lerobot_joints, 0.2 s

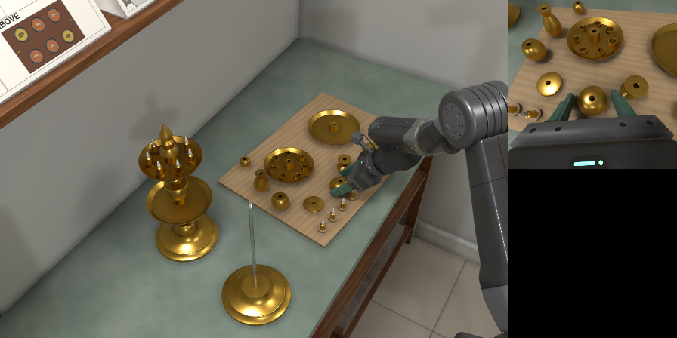R joints 52 52 75 54 35 -87, 505 -455 827, 64 -6 -76, -9 -100 0, 69. Torso joints 411. Base. Camera 346 550 1912, 26 -65 -72, -94 -34 -4
{"j1.pos": 51.5, "j2.pos": 51.6, "j3.pos": 75.4, "j4.pos": 53.9, "j5.pos": 35.4, "j6.pos": -86.8, "grip.pos": 63, "t1.pos": 411.3, "forward.pos": 0.0, "left.pos": 0.0, "turn_left.pos": 0.0}

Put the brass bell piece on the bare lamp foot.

{"j1.pos": 51.5, "j2.pos": 51.8, "j3.pos": 75.3, "j4.pos": 54.0, "j5.pos": 35.3, "j6.pos": -86.9, "grip.pos": 26, "t1.pos": 411.2, "forward.pos": 0.0, "left.pos": 0.0, "turn_left.pos": 0.0}
